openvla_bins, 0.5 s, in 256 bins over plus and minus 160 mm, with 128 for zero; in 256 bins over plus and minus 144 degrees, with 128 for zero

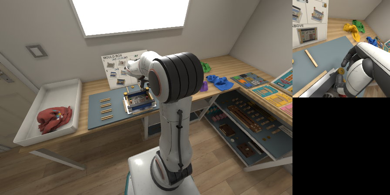R 10 -71 863, 1 69 72, 73 -50 46, 15, tips 24 41 154, 25 92 156, 9 62 105, -14 57 94, -31 55 84. Base. Camera 669, 0 -68 -74

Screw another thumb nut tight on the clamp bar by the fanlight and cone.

129 127 129 128 109 107 29 128 128 128 128 128 128 128 128 128 128 128 128 128 128 128 128 128 128
